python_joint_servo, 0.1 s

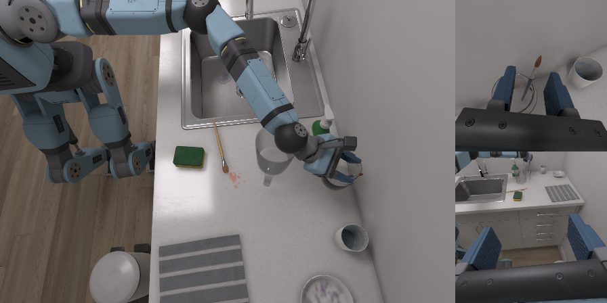R joints 49 24 -23 132 -92 69 -11, 418 -65 399, 8 97 -21, 99 -5 16, 94. L joints 30 87 -41 64 -151 40 64, 495 1029 165, 39 82 -43, 84 -50 -19, 42. Torso joints 334. Camera 679 764 783, -39 -4 -92, 7 99 -8
right.servo_j([0.856, 0.414, -0.402, 2.307, -1.611, 1.210, -0.191])
right.gripper.move(0.094)
left.servo_j([0.517, 1.520, -0.713, 1.110, -2.630, 0.700, 1.120])
left.gripper.move(0.042)
torso.move(0.334)

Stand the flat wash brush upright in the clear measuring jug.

left.servo_j([0.490, 1.631, -0.737, 1.246, -2.466, 0.729, 1.052])
